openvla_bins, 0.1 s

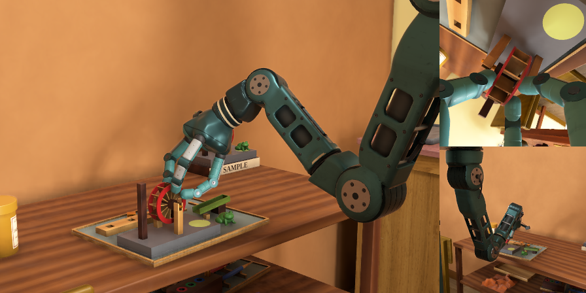R -76 77 1135, -48 86 -15, 68 26 -68, 22, tips 0 -29 153, 13 8 149, -13 7 149. Camera 412, 0 -98 -21

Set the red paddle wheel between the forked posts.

128 129 128 128 128 128 13 128 128 128 128 128 128 128 128 128
